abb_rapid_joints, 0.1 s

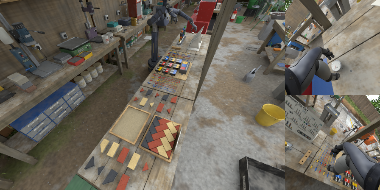R joints 108 101 -68 115 95 -92 15, 368 -479 420, 1 0 -100, 100 -1 1, 34, tips 15 22 124, 23 71 126, 6 71 126, -10 41 66, -21 39 59. L joints 53 66 -74 92 50 -43 43, 573 401 51, -1 0 -100, -100 -6 1, 59, tips 15 -10 124, 24 -84 125, 6 -83 125, -10 -40 66, -21 -39 59. Torso joints 728. Base. Camera 875 -2417 959, -35 60 -72, 89 45 -5
T_ROB_R: MoveAbsJ [108.3,100.9,-67.8,114.8,94.5,-91.6,15.0], vmax, fine, tool0;
T_ROB_R: g_MoveTo 34.0;
T_ROB_R: Set_thumb [15.1,22.3,124.3];
T_ROB_R: Set_index [23.3,71.2,125.7];
T_ROB_R: Set_middle [6.5,71.4,125.6];
T_ROB_R: Set_ring [-9.7,40.5,66.2];
T_ROB_R: Set_little [-21.0,39.0,59.2];
T_ROB_L: MoveAbsJ [53.2,66.2,-73.6,91.6,49.6,-42.7,42.8], vmax, fine, tool0;
T_ROB_L: g_MoveTo 58.7;
T_ROB_L: Set_thumb [14.8,-9.8,124.2];
T_ROB_L: Set_index [23.8,-83.6,125.0];
T_ROB_L: Set_middle [6.0,-83.4,125.4];
T_ROB_L: Set_ring [-9.5,-40.1,65.7];
T_ROB_L: Set_little [-21.0,-39.2,59.2];
Set_torso [727.5];
Set_base [0.0,0.0,0.0];

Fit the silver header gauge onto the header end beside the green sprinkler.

T_ROB_R: g_MoveTo 34.4;
T_ROB_R: Set_thumb [15.3,21.6,124.3];
T_ROB_R: Set_index [23.3,71.2,125.6];
T_ROB_R: Set_middle [6.4,71.2,125.5];
T_ROB_R: Set_ring [-10.0,40.7,65.9];
T_ROB_R: Set_little [-20.7,39.0,59.2];
T_ROB_L: MoveAbsJ [51.9,65.1,-73.8,90.1,48.1,-41.3,43.6], vmax, fine, tool0;
T_ROB_L: g_MoveTo 59.0;
T_ROB_L: Set_thumb [14.9,-9.3,124.1];
T_ROB_L: Set_index [23.8,-83.8,125.0];
T_ROB_L: Set_ring [-9.6,-40.0,65.7];
T_ROB_L: Set_little [-21.4,-39.2,58.6];
